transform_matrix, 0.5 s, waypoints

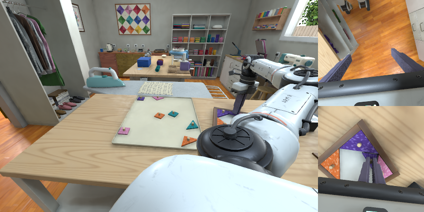R -70 -793 42, 0 0 -100, -71 -71 0, 8. L 492 182 363, 0 0 -100, 0 100 0, 128. Base. Head -68 30. Camera 104 -84 417, 32 -80 -50, -93 -37 0
right matrix: 0.707 -0.707 0.000 -0.070 -0.707 -0.707 0.001 -0.793 -0.001 -0.001 -1.000 0.042; gripper: 0.008
left matrix: -1.000 -0.002 0.000 0.492 -0.002 1.000 -0.001 0.182 0.000 -0.001 -1.000 0.363; gripper: 0.128
base: 0.000 0.000 0.000
head: -1.187 0.523

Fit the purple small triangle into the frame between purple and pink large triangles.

right matrix: 0.707 -0.707 0.000 -0.070 -0.707 -0.707 0.000 -0.796 0.000 -0.001 -1.000 0.032; gripper: 0.026
left matrix: -1.000 -0.002 0.001 0.492 -0.002 1.000 -0.001 0.182 -0.001 -0.001 -1.000 0.363
